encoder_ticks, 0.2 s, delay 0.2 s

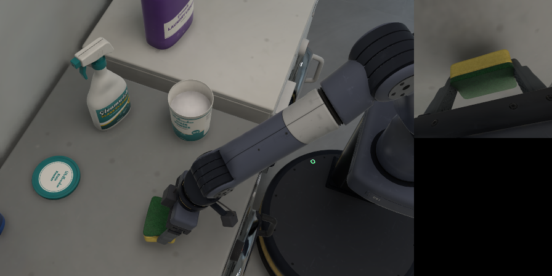R joints 48 43 77 -10 37 -142, 438 -457 914, 19 -36 -91, 97 20 12, 83. Torso joints 473. Camera 749 -274 1892, -47 -16 -87, -36 93 2
2597,2541,2924,1935,2463,435,83,473

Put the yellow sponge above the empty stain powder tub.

2700,2461,2908,2179,2593,471,82,473
